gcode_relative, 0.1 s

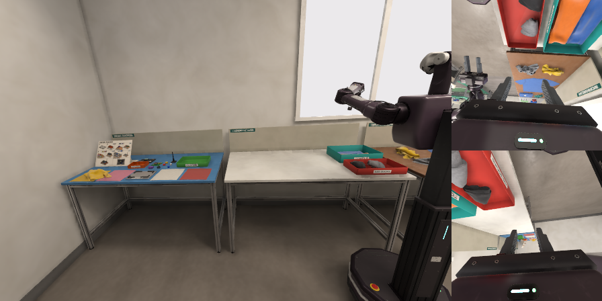R 329 -161 1118, 8 76 -64, -99 11 0, 40. L 587 -26 1285, -2 -61 -79, 100 -4 0, 64. Base. Camera -1016 998 1512, 95 10 -29, 9 -99 -6

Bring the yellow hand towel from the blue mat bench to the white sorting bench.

M100 (base) -30.8 0.0 0.0
